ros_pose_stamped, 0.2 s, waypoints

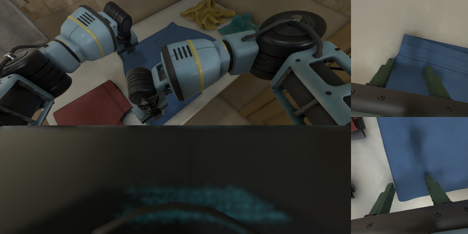R 355 84 802, -1 0 -100, 65 -76 0, 61. L 709 250 799, 26 23 -94, 65 -76 0, 60. Base. Head 0 69. Camera 180 0 1256, 36 0 -93, 0 -100 0
right_pose: {position: {x: 0.3548, y: 0.0838, z: 0.8017}, orientation: {x: -0.939, y: -0.344, z: 0.003, w: 0.001}}
right_gripper: {position: 0.0609}
left_pose: {position: {x: 0.7089, y: 0.2497, z: 0.7994}, orientation: {x: -0.924, y: -0.340, z: -0.163, w: 0.062}}
left_gripper: {position: 0.0604}
base: {forward: 0.0000, left: 0.0000, turn_left: 0.000}
head: {pan: -0.001, tilt: 1.198}

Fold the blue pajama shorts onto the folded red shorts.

right_pose: {position: {x: 0.3549, y: 0.0839, z: 0.7990}, orientation: {x: -0.939, y: -0.345, z: 0.002, w: 0.001}}
left_pose: {position: {x: 0.7098, y: 0.2494, z: 0.7953}, orientation: {x: -0.924, y: -0.340, z: -0.163, w: 0.062}}
base: {forward: -0.0001, left: -0.0001, turn_left: 0.000}
head: {pan: -0.001, tilt: 1.197}
